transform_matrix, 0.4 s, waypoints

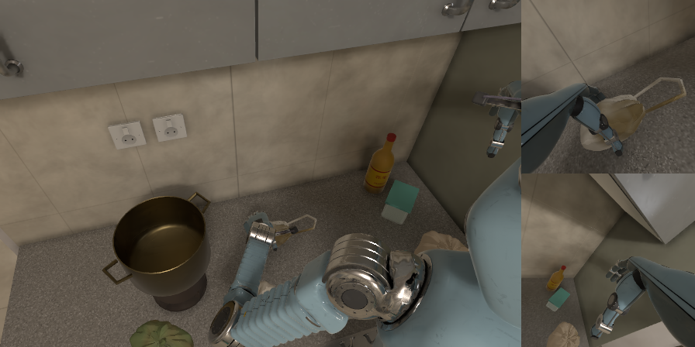R 428 55 611, 0 0 -100, 100 0 0, 108, tips 16 23 126, 25 155 127, 7 155 127, -11 156 122, -28 156 103. L 321 489 43, 5 -34 -94, -69 -69 21, 86, tips 17 -36 128, 24 -138 127, 6 -139 127, -11 -139 123, -28 -138 106. Camera -263 204 1064, 59 32 -74, 48 -88 0
right matrix: -0.002 1.000 0.000 0.428 1.000 0.002 0.002 0.055 0.002 0.000 -1.000 0.611; gripper: 0.108; thumb: 0.016 0.023 0.126; index: 0.025 0.155 0.127; middle: 0.007 0.155 0.127; ring: -0.011 0.156 0.122; little: -0.028 0.156 0.103
left matrix: 0.724 -0.687 0.052 0.321 -0.635 -0.695 -0.337 0.489 0.268 0.212 -0.940 0.043; gripper: 0.086; thumb: 0.017 -0.036 0.128; index: 0.024 -0.138 0.127; middle: 0.006 -0.139 0.127; ring: -0.011 -0.139 0.123; little: -0.028 -0.138 0.106

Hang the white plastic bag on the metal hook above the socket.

left matrix: 0.724 -0.687 0.052 0.321 -0.636 -0.695 -0.336 0.489 0.267 0.211 -0.940 0.045; gripper: 0.067; thumb: 0.016 -0.043 0.128; index: 0.024 -0.130 0.129; middle: 0.006 -0.136 0.127; ring: -0.011 -0.137 0.123; little: -0.028 -0.136 0.106
